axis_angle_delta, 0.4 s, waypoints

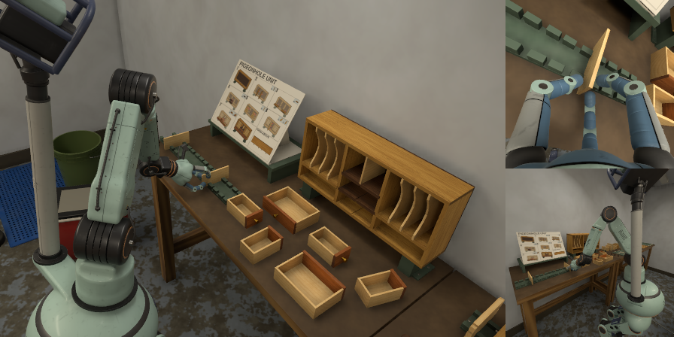R 454 190 52, 80 -16 -58, -19 -98 0, 23, tips 0 -20 146, 16 10 146, -17 10 146. Base. Camera -341 -728 943, 63 53 -57, 68 -73 6

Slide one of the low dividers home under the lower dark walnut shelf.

position: 0.7 -0.1 -0.5; rotation: 0.47 -0.68 0.56 0.1; gripper: 2.3; thumb: 0.0 0.0 0.0; index: 0.0 0.0 0.0; middle: 0.0 0.0 0.0
